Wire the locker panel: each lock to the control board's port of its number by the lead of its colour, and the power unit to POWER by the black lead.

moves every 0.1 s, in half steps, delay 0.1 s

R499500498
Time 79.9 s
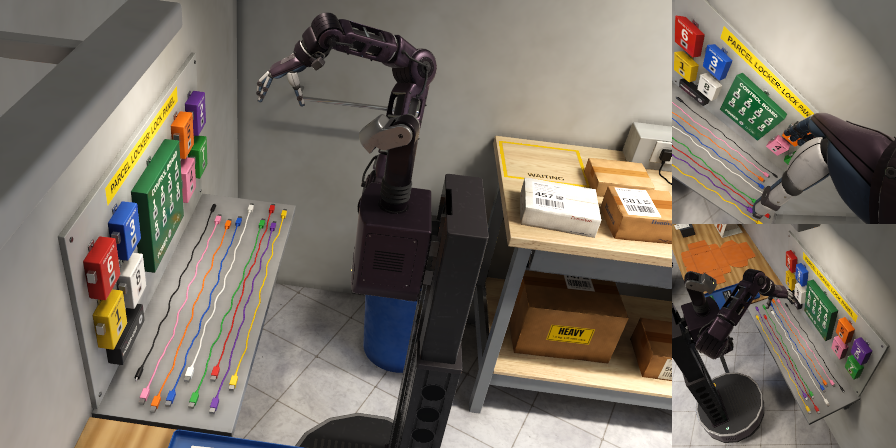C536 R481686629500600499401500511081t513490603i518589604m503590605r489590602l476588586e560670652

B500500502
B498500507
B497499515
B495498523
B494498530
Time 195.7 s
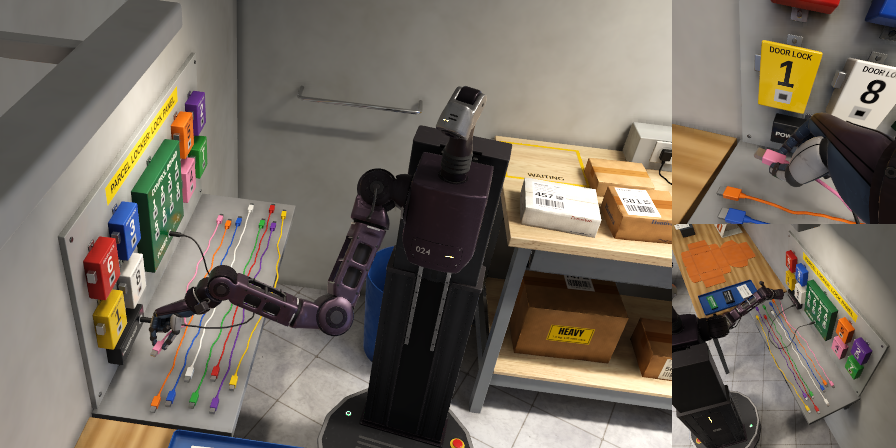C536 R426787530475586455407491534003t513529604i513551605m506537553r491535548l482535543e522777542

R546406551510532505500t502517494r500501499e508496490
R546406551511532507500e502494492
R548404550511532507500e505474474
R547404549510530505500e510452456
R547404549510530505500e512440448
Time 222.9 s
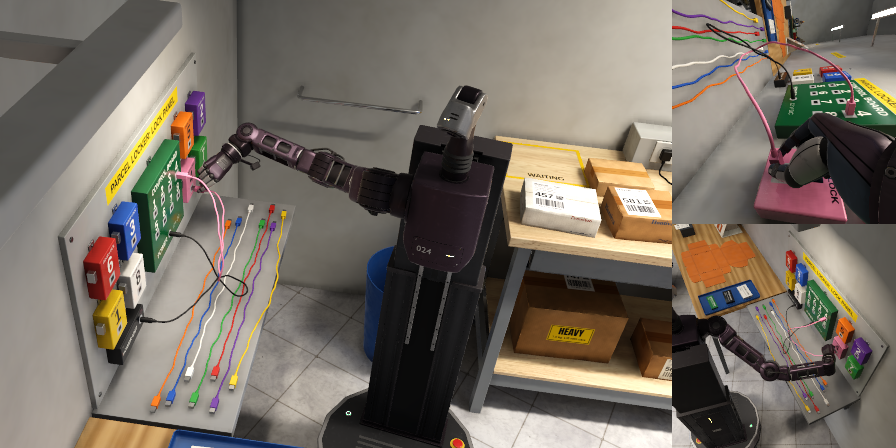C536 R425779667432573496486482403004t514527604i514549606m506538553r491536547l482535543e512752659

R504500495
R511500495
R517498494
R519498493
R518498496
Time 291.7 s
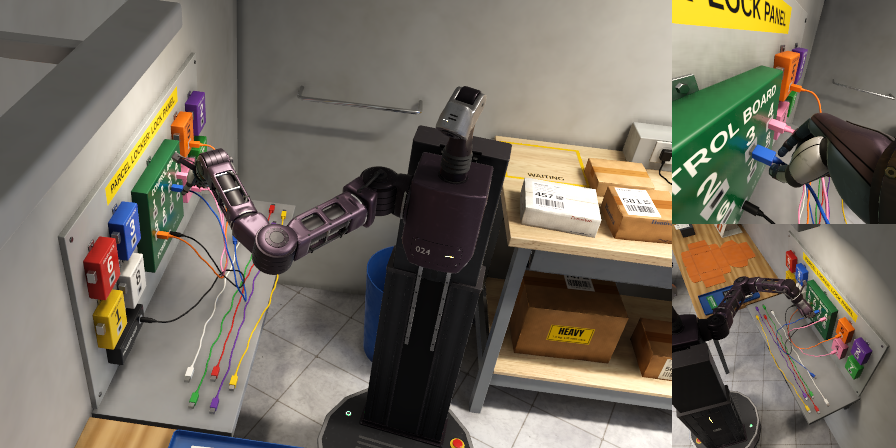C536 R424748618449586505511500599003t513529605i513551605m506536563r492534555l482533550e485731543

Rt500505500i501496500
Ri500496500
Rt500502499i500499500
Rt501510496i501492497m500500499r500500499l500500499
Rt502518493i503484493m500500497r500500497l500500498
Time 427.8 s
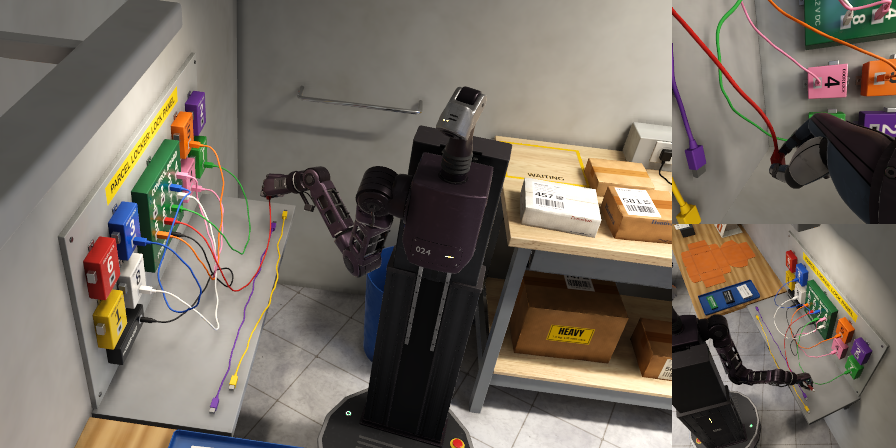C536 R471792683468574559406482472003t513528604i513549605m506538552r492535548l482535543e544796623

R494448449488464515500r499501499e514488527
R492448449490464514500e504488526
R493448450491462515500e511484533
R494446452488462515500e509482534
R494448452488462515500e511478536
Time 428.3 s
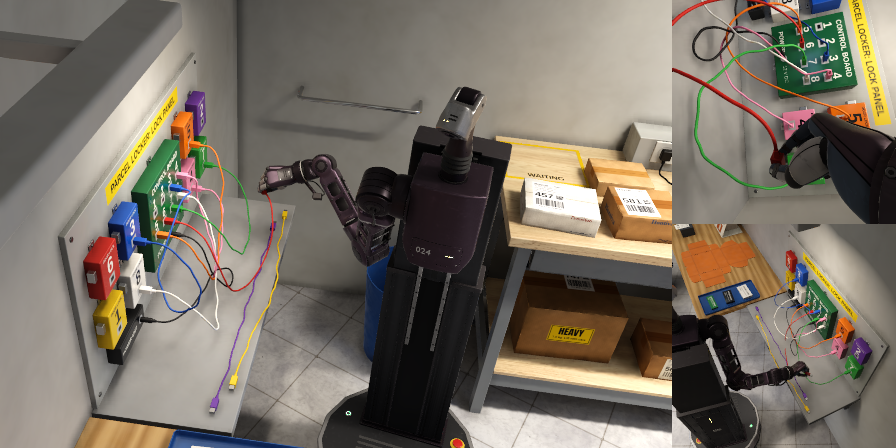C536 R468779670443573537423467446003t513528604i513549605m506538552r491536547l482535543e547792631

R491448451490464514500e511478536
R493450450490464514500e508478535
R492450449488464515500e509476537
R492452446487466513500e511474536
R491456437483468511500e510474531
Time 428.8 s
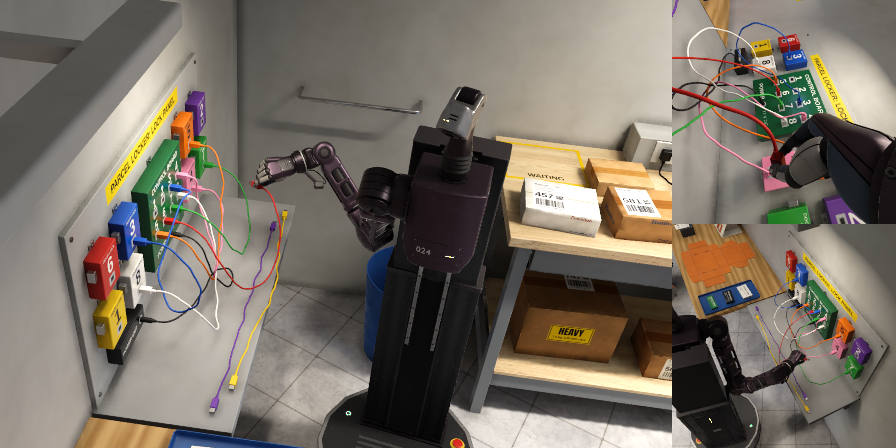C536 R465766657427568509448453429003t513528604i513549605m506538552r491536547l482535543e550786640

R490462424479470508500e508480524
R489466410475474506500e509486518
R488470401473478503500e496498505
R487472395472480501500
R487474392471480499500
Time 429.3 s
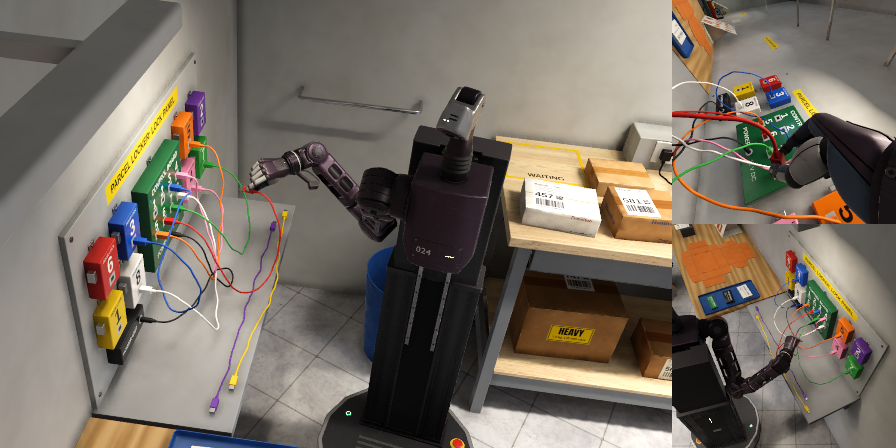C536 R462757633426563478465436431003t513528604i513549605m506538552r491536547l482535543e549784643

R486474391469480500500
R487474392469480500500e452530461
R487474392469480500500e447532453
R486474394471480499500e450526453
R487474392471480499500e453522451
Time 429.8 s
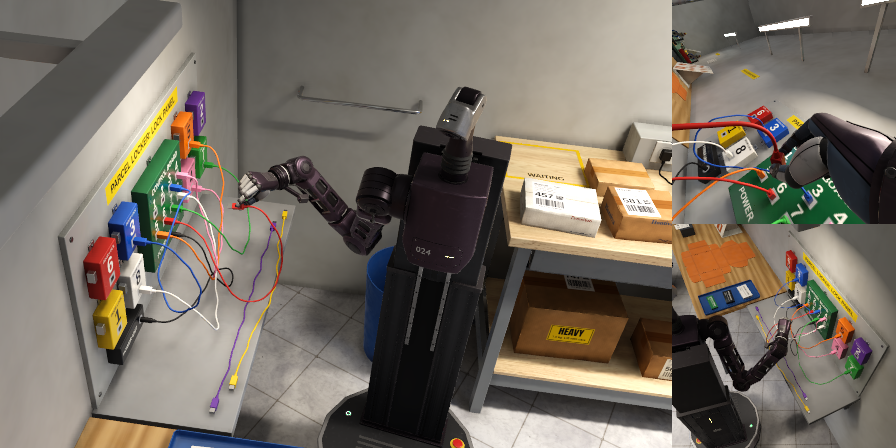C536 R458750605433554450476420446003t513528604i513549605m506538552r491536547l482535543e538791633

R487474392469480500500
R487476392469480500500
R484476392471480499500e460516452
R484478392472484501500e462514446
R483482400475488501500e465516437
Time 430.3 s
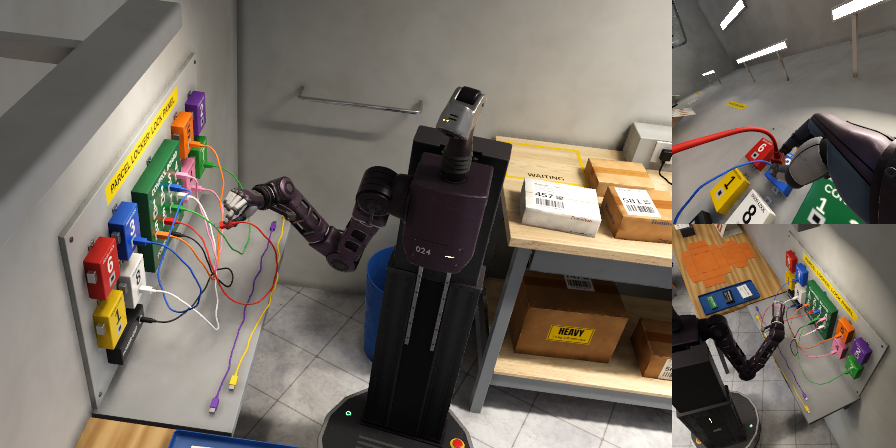C536 R454744576444538427483408465003t513528604i513549605m506538552r491536547l482535543e527795620

R489488436484492501500
R497494473
R502498496498500501500
hold
hold
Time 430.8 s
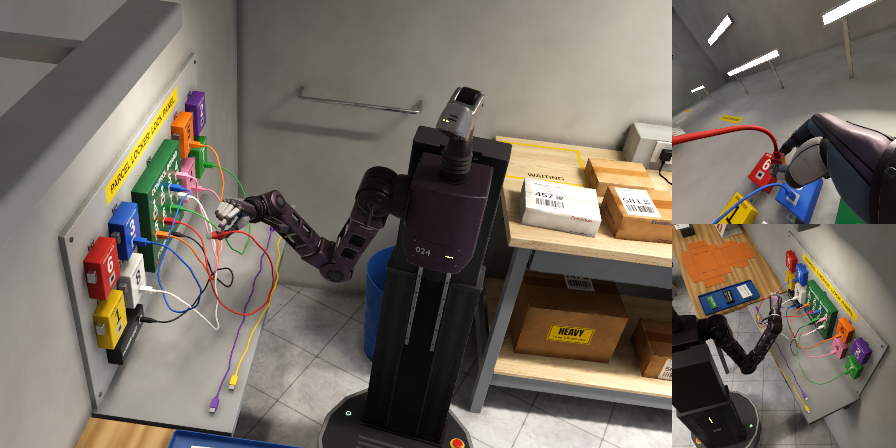C536 R453742568446532422485405472003t513528604i513549605m506538552r491536547l482535543e524797613

R484500458493504504500
R466500420485508507500
R453502398483514511500
R447506396482520513500e492504385
R445508400482524513500e498498383
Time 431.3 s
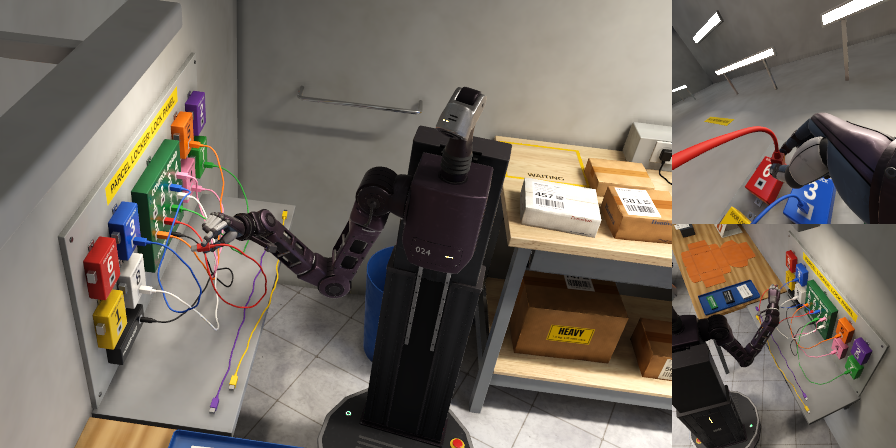C536 R443742550437519424490402484003t513528604i513549605m506538552r491536547l482535543e522799595

R445508400485526514500e496490392
R444508406487524513500e492482404
R443508413487522513500e488474406
R443508432489520509500
R446506451493514507500
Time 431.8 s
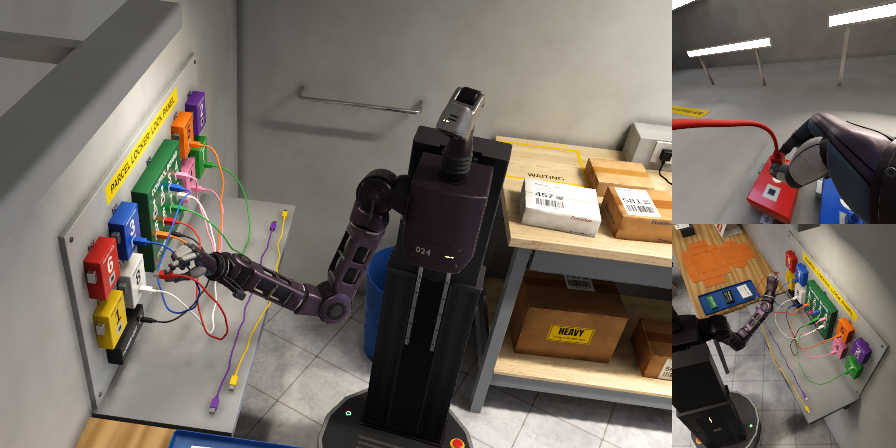C536 R428744528422502437499400498003t513528604i513549605m506538552r491536547l482535543e519793569

R448502473495508503500
R453500492
R463500502500502500500
R476498503
R488498503
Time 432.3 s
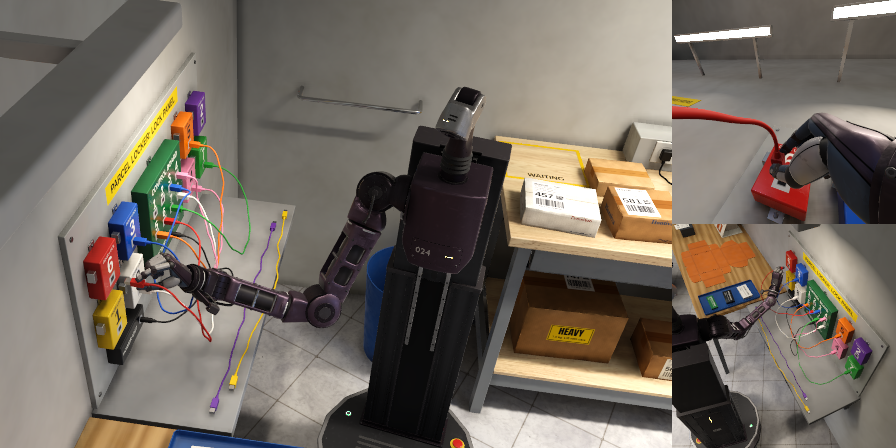C536 R416744525420499440500400500003t513528604i513549605m506538552r491536547l482535543e512787562

R497498502
R501498502
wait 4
R504498502
R505498504
hold
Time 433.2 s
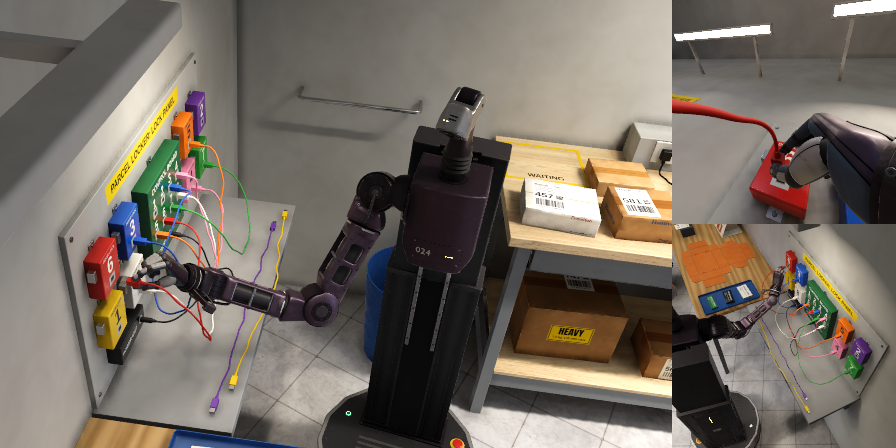C536 R416744525420500440500400500003t513528604i513549605m506538552r491536547l482535543e512787562

hold
hold
R496498500496500500500
R489498502492498498500
R482496502490498499500t502510497i501492497r500501500
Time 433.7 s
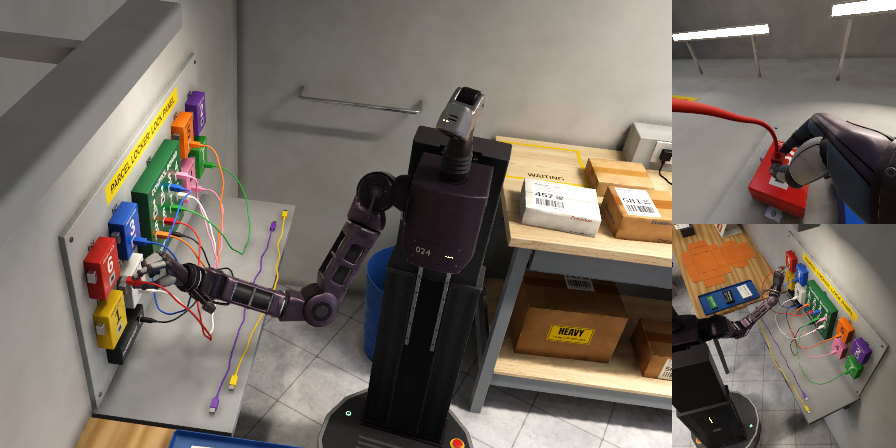C536 R415744525420498440500400503003t513528604i513549605m506538552r491536547l482535543e511786561

R480496503492498498500
R480496503494500499500
R485498502
R489500502
R494500501
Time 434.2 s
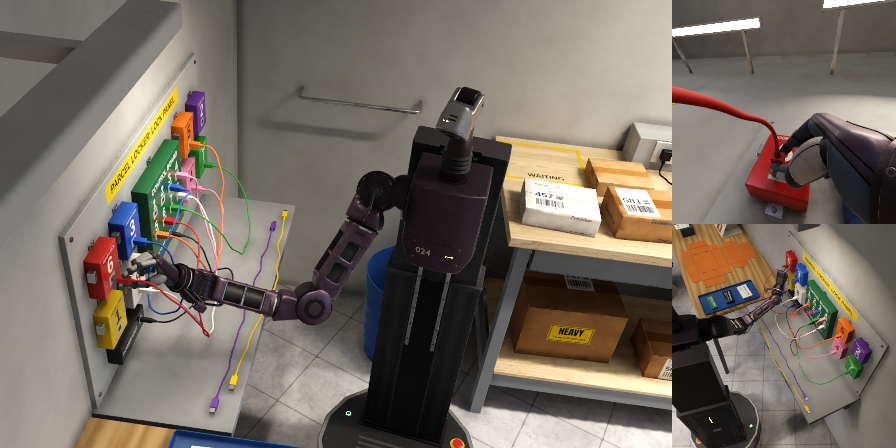C536 R410744526421496439499400507003t514528604i513549605m506538552r491536547l482535543e507783559

hold
hold
R497500502
R496500500t502519493i503483493m500499501r500499501l500500501
R493500500t504530484i506471484m500499502
R489500502t505535479i508466478m500500501
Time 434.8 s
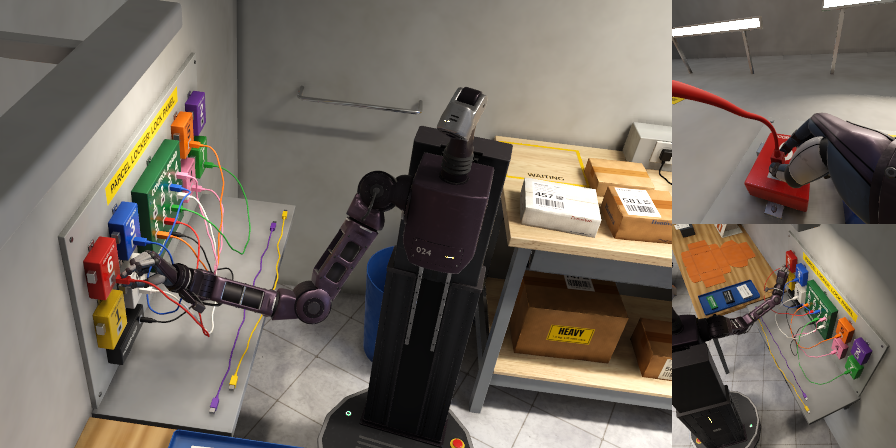C536 R409743526421496439499400507001t514529604i513549605m506537553r491535548l482535543e506783559

R483502503r500501499
R476504503i508466477l500500499
R473506503t503533481i508465477m500500499
R466508502
R463510502
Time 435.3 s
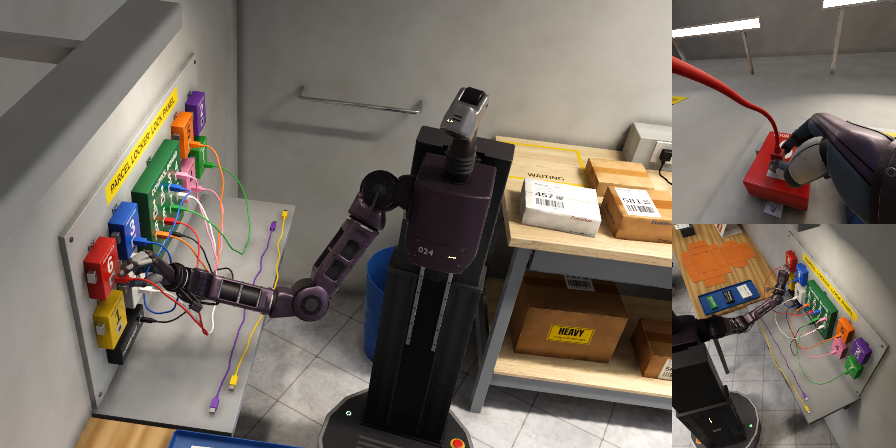C536 R407744526421496439500400507000t516531603i514549605m506538553r491536547l481535543e503781559

R471508499
hold
R483506499
hold
hold
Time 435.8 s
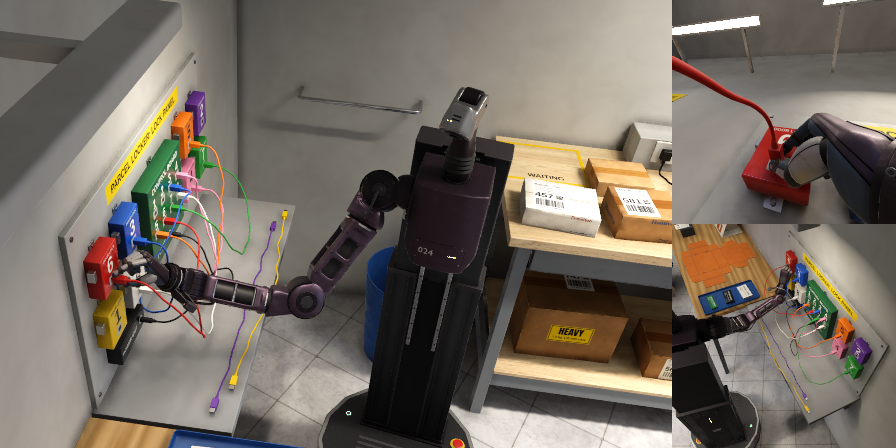C536 R405744526421495439500400507000t516531603i514549605m506538553r491536547l481535543e502780559

R490506499503502498500t501523489i505475487
R499506498506502499500t500506498i501494498
R508504497506502499500t500499500i500501500
R515502498506502499500t500496500i500503500
R527500497504500500500t500493500i500503499m500500501r500500501l500500501
R536496497503500501500t498493501i500503500m500499505r500498503l501499503
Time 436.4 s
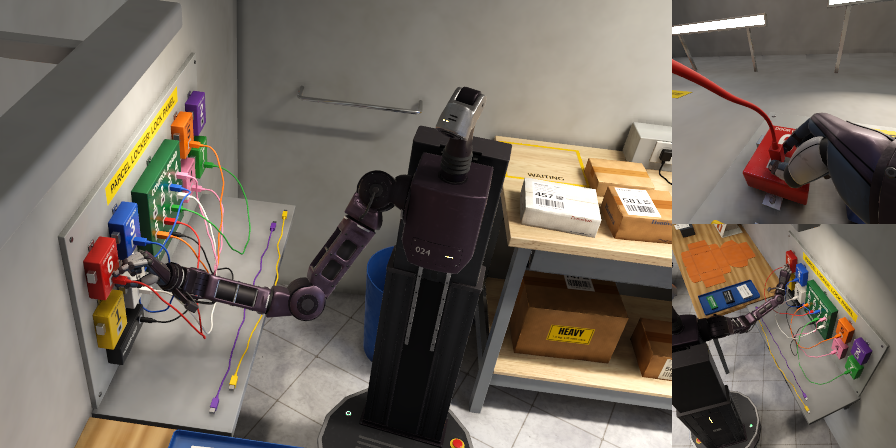C536 R406745526420499440499400503005t516529603i513555606m506538553r491536547l481535543e505783561

R538494497503500501500t497495501i499503500m500498506r500497504l500499502
R532494499504500502500i499501500m500499506r500499504l501499504
R521496499m499500505r500500503l500500503
Ri500499500m499501503r500500503
R503500501502500499500l500500501
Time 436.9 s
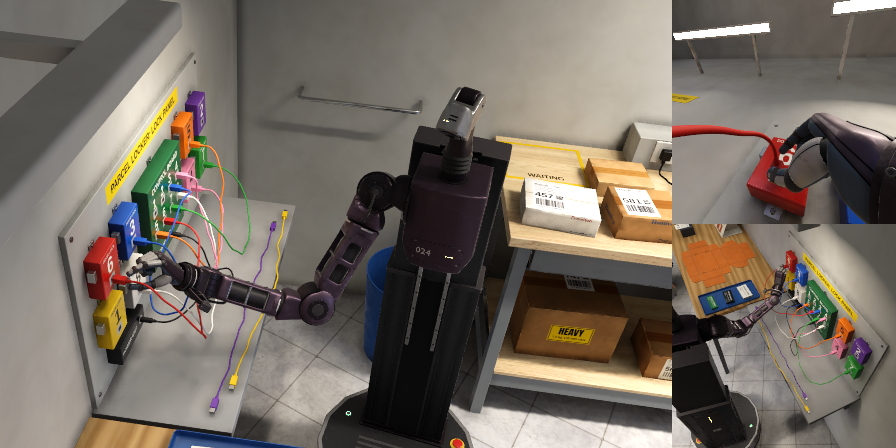C536 R413744525420499440500400500011t513522604i512557605m505536561r492534553l482534547e510786561

Rm500500501r500500502l500500501
R503498501m500500501
Rr500500501
Rl501500501
R502498499t499501500i500498499l501499501
R501496497t500509498i501490497m500500499r500500499l501499500
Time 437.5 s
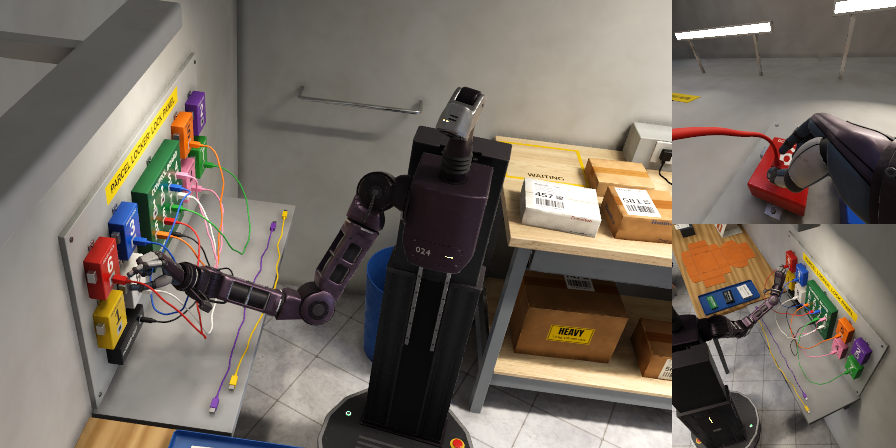C536 R413744525420500440500400500011t513522604i513556605m505536562r492534555l482534549e509786562

R501496497t499504500i500496500m500501500r500500501l500499501
Rt500502501m500500501
R502498499t500500501i500500501m500500501r500500501
Rt500502501i500497501
Rt500504500i500496500
Rt500505500i501495500
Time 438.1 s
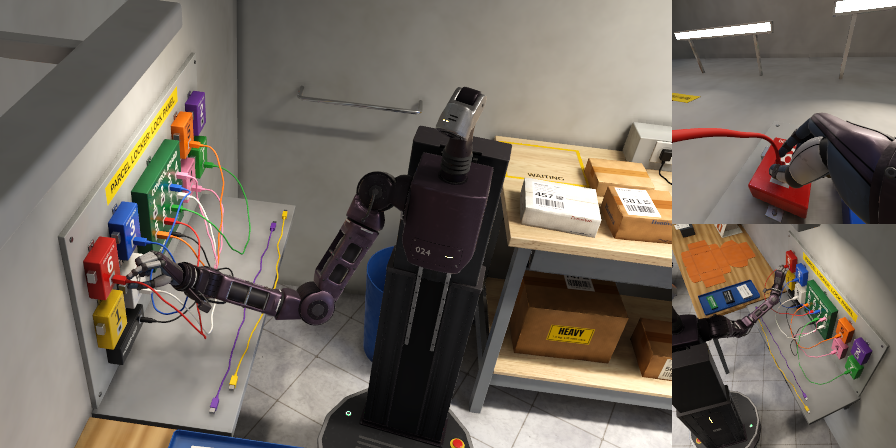C536 R413744525420500440500400500003t513528605i513551606m505536562r492534556l482533550e509786561

Rt500505500i501494500
Rt499500500
Rt500506498i501494498
Rt502517494i503484493m500500498r500500498l500501498
Rt503526489i505476488m500500497l501500498
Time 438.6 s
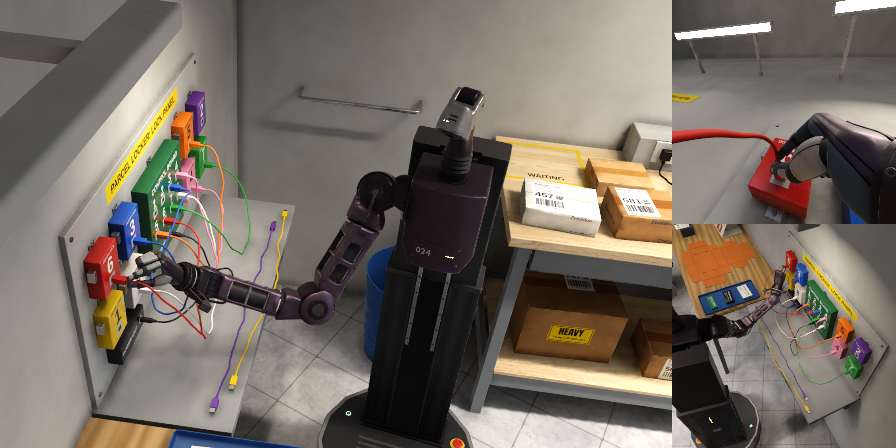C536 R413744525420500440500400500000t513531605i514546606m505536562r492534556l482533550e509786561

Rt503527488i503474486r500500497l501500498
R503498501m500500497l501500498
R499498506r500500498
R491498508m500500497r500500498l500500498
R485496510r500500498l500500498
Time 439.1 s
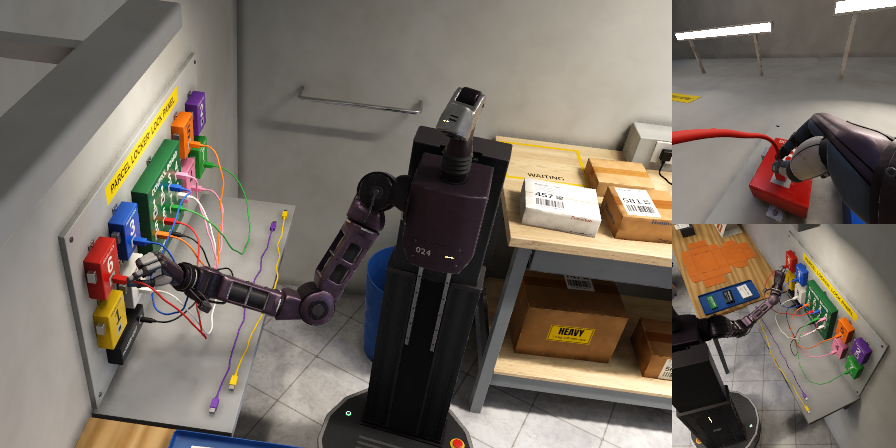C536 R413744525420500440500400499000t511533604i514545606m505536558r492534552l483533547e509786562

R478496509
R474498507i505475487m500500498r500500498l500501498
R474502507
R476506510
R476508510m500501498r500501498l500501499
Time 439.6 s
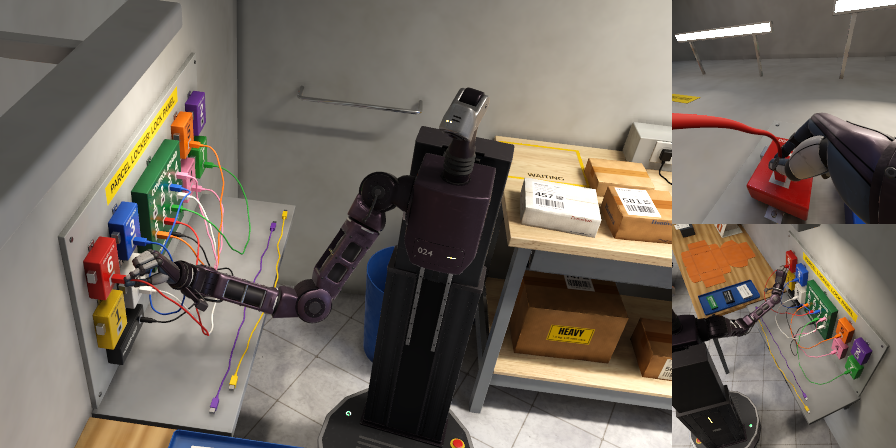C536 R411743525421500439501400499000t516532605i514543605m505536555r492534549l482534544e506784562

R474510511
hold
hold
R480506510i504478488r500501500
R489504509t499517492i503485492m500500502r500500501l500500501
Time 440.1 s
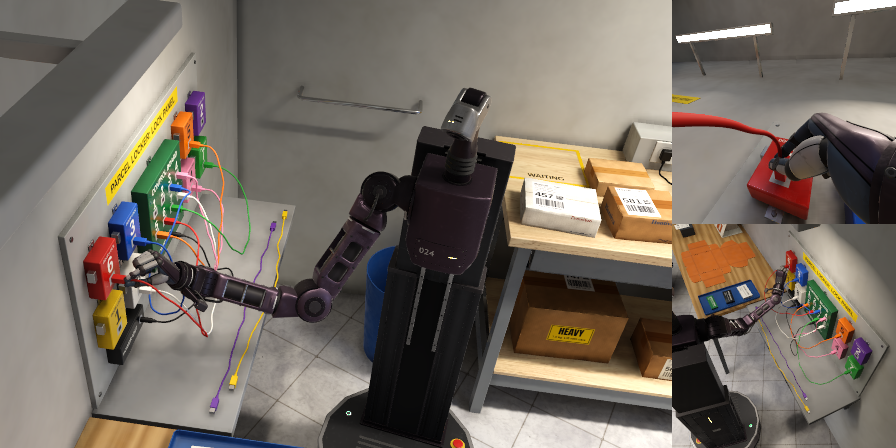C536 R411743525421499439501400499000t516533605i514543605m505537553r492535548l482535543e506784562

R505502511t497502498i500501499m500499506r500499503l501499503
R523500514t496490500i498512500m500499507r500499507l501498506e526522515
R545496519t496488500i499513500e537530522
R564492519t497489500i499511500m500500504e545534526
R571494512501498497500t499495500i499505500m500500502e544534536
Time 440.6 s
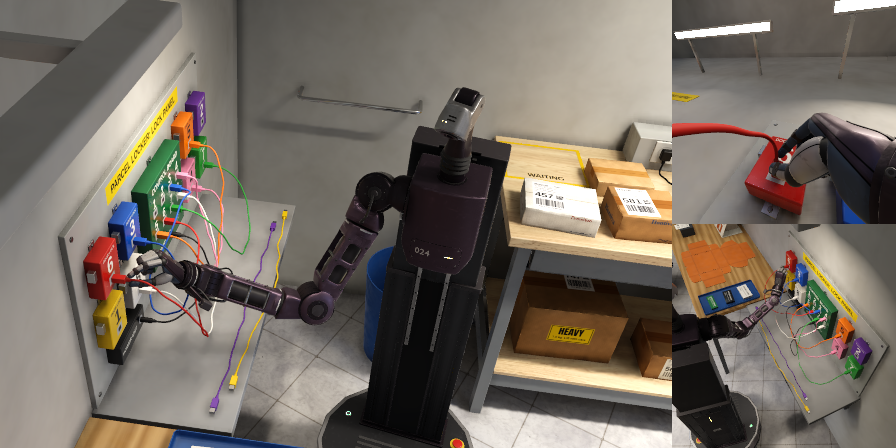C536 R416744528420501440500400499009t513524604i513555605m505536560r492534554l483533549e513790566

R565498506504496491500t500499500i499500500l500500501e533536560
R554500504506494482500i500498500e518530571
R549496503505492478500e523518533
R546494502506490472500e535502469
R542500500509488466500e538488432
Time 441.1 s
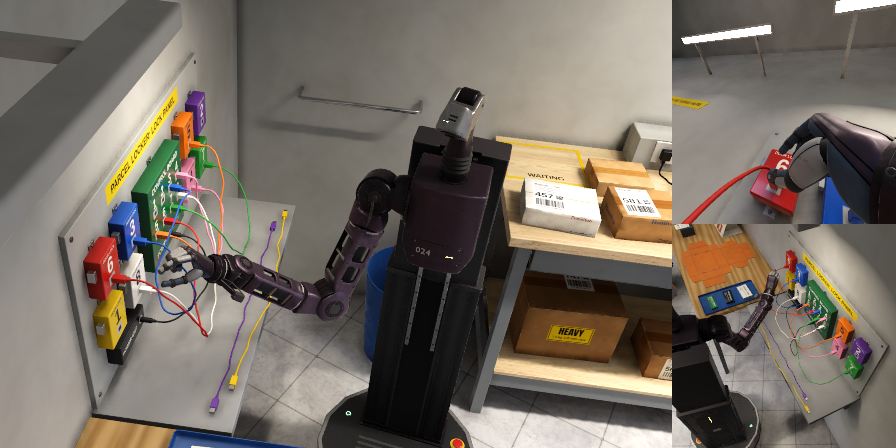C536 R431743529424513437487401495013t512521604i513557605m505536562r492534555l482533550e522796573

R539504499512488462500
R535504499510488463500
R536504501510488463500
R536504501510488463500
R538502500512488462500e481492493
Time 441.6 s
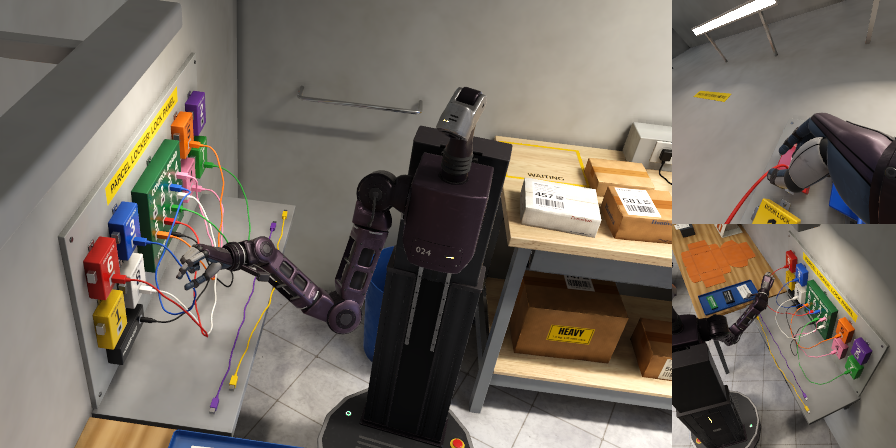C536 R441745529440541431457411483012t512521604i513557605m505536562r492534555l482533550e526791560

R538504500511488465500e468500517
R537512498511490465500e472506527
R534524498510494463500e482508528
R532540494507498462500e495512534
R532556492507502462500e507520541
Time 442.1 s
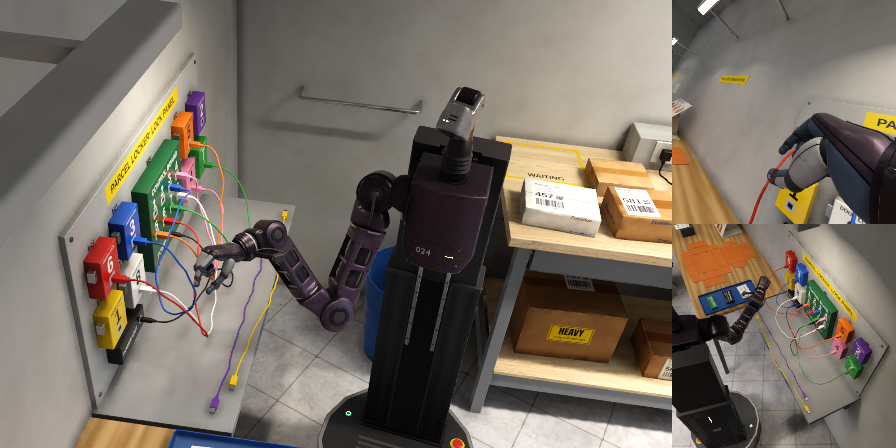C536 R451750529463564433433431472012t512521604i513557605m505536562r492534555l482533550e521793566

R531568493507506462500e516524549
R529574494506508464500e513524563
R528578492506508464500e505522580
R528578492507510462500e491516591
R526576493506510464500e481506590
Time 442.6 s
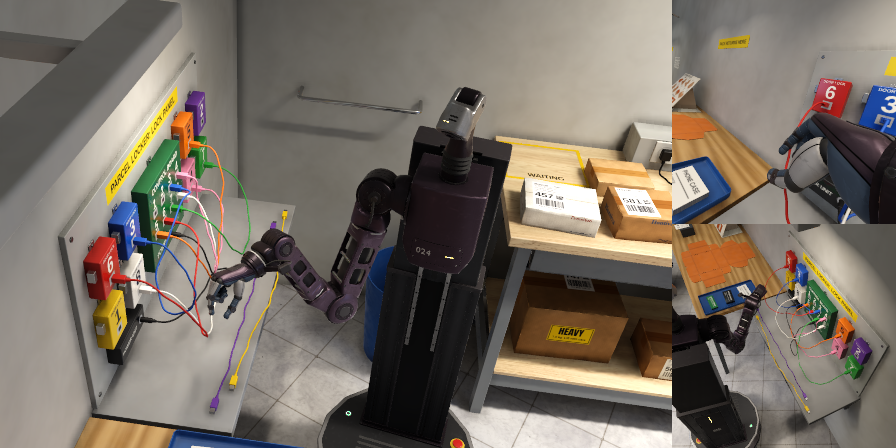C536 R459769527483577438413459474012t512521604i513557605m505536562r492534555l482533550e523798583

R524578492506510464500e478500582
R517578489505514466500e485498559
R507574489504520472500e500500526
R495574484502526477500e507502507
R485572483500530481500e509502492
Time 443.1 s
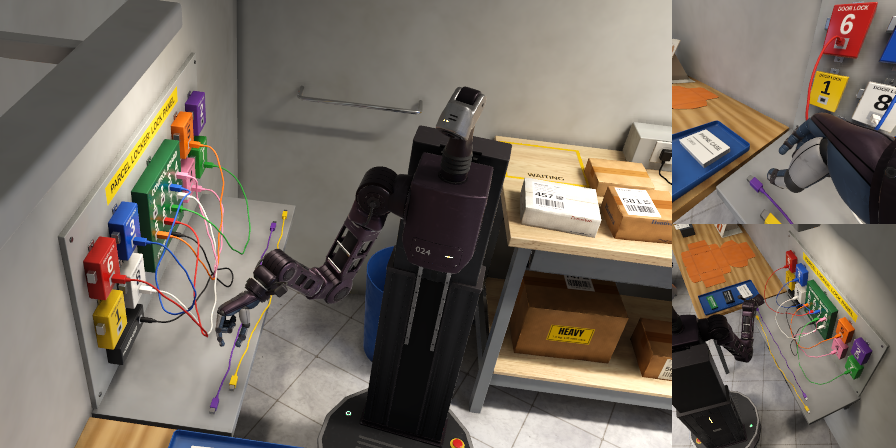C536 R463789525498582443402488486012t512521604i513557605m505536562r492534555l482533550e521798595

R478570483500530486500e505502492
R477566486500528488500e503502489
R482562490500522493500e500500496
R489556493500516496500e498500504
R495542496501510497500e498498508
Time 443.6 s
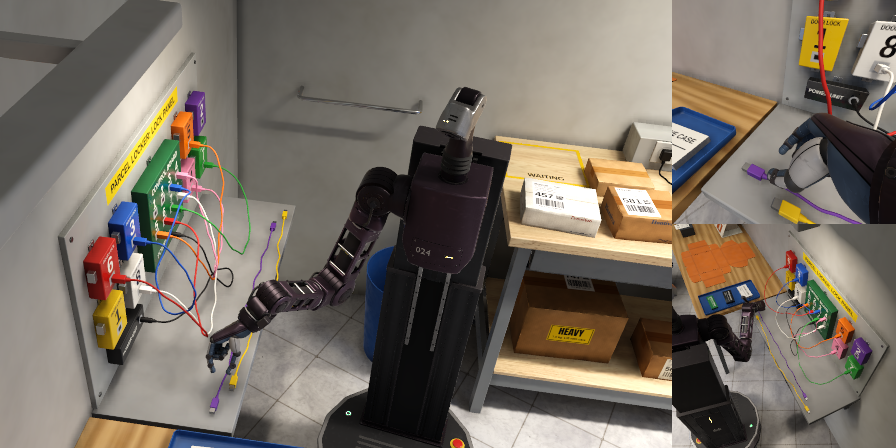C536 R457807521494583444400499509012t512521604i513557605m505536562r492534555l482533550e522799594

R499528498e503500505
R502516499
R503508501
hold
hold
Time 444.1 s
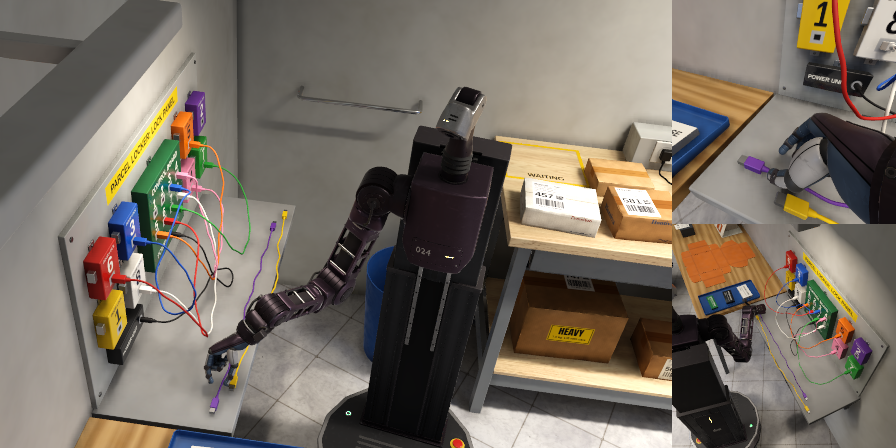C536 R457813521493583444401500512012t512521604i513557605m505536562r492534555l482533550e522799595

hold
R499504491502500499500
R498510482504500500500
R497518473506500499500
R499524468508500497500
R499526472506500499500
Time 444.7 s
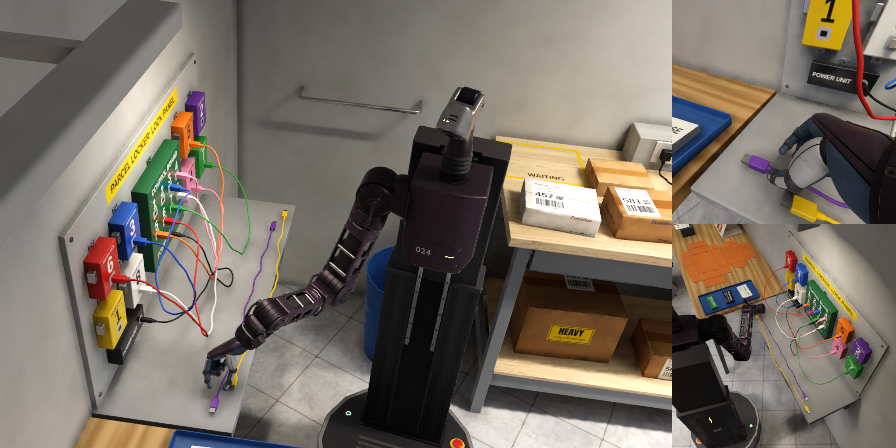C536 R456817516494585448401501512012t512521604i513557605m505536562r492534555l482533550e521798590

R500524481504498500500
R501520490
R501512494
R501506497
hold
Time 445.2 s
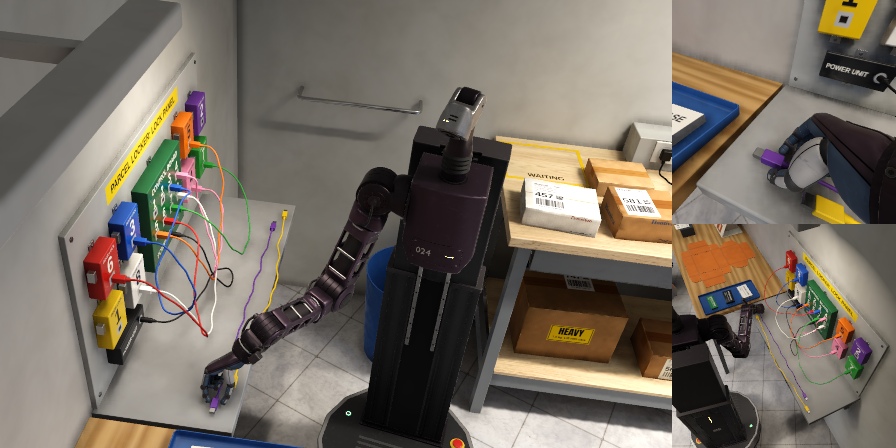C536 R456821513495586449401501511012t513522604i513557605m505536562r492534555l482533550e521798587

hold
Rt500504500i500496500
R502502499
Ri500495500
Rt499504500i500495500
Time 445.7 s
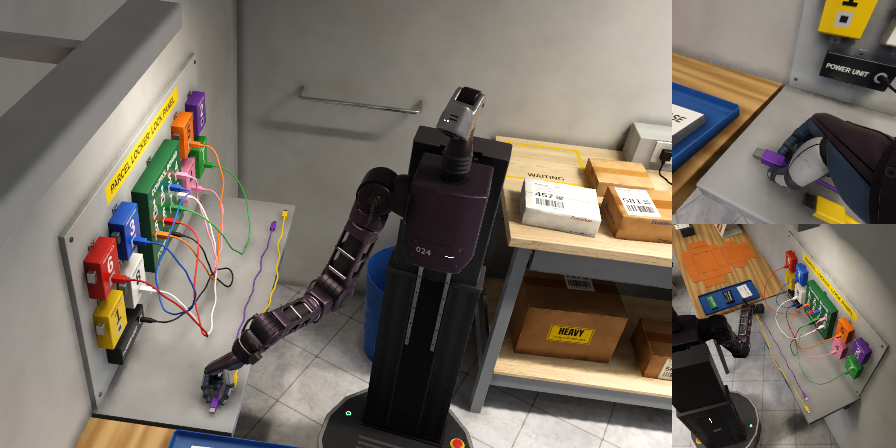C536 R456821513495586449401501511008t513525604i513553605m505536562r492534555l482533550e521798587

Rt499504500i500495500
Rt499504500i500494500
Rt500503499i501496499
Rt500508497i501491496m500500499r500500499l500500499
Rt501513495i503486494m500500497r500500497l500500498
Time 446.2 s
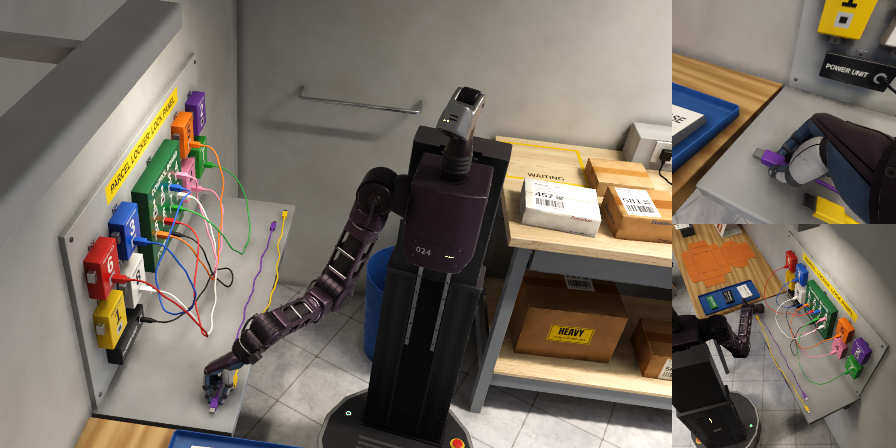C536 R456821513495586449401500511004t513526604i513550606m505536562r492534555l482533550e521798587

hold
Rt501513496m500500497l501500498
Rm500500497r500500498l501500498
Ri501487495r500500498
R502492499m500500497r500500498l500500498
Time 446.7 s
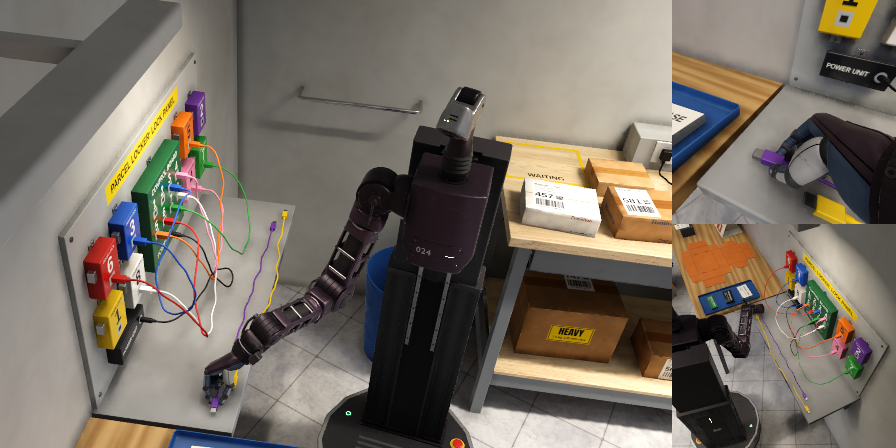C536 R456821513495586449401501511003t513527604i514549605m505537557r492534551l483533547e521798587

R502482499
R501464502499502503500t501511497i501489497m500500498r500500498l500500498
R500450504499504503500t501507498i501494498m500500498
R502434511498508508500t501505499i501495499m500501499r499501499l500501499
R502426518497512514500i501494498e498500501
